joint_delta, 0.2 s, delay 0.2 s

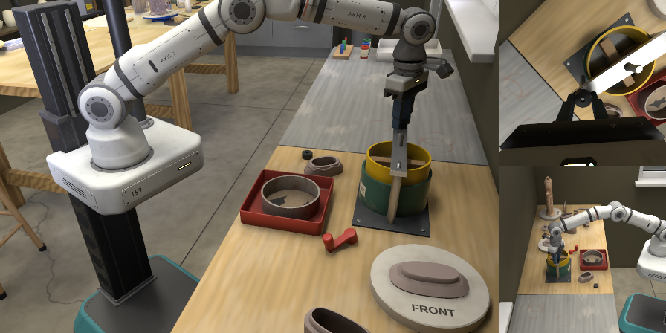R joints -39 55 50 0 75 46, 619 449 168, 0 0 -100, -13 -99 0, 30. Torso joints 481. Base. Camera 960 -452 594, -60 62 -51, 75 66 -6

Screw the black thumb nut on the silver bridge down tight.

R500500501500499598489
